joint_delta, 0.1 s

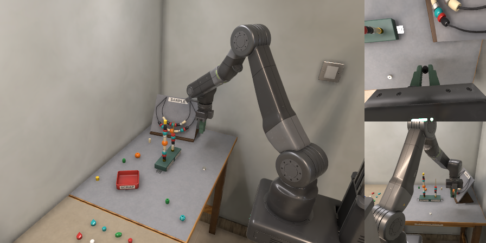R joints 29 47 81 0 52 -29, 495 -317 108, 0 0 -100, 1 -100 0, 14. Torso joints 443. Base. Camera 162 775 748, 33 -82 -47, -91 -40 5

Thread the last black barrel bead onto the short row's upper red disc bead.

R459469480503553540496 B500500500
